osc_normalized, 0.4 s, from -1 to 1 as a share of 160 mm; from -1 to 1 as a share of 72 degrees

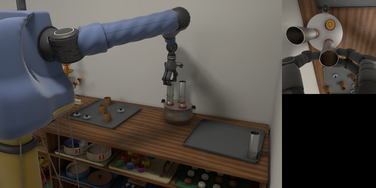R 891 -411 266, 1 0 -100, -99 10 -1, 40, tips 0 -34 158, 15 29 160, -15 29 160. Base. Camera -838 -1066 823, 84 43 -32, 46 -89 -1

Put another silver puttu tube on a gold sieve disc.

[-0.004, -0.003, -0.063, 0.000, 0.000, 0.000, 0.66, 0.000, 0.000, 0.000, 0.000, 0.000, 0.000, 0.000, 0.000, 0.000, 0.000, 0.000, 0.000]
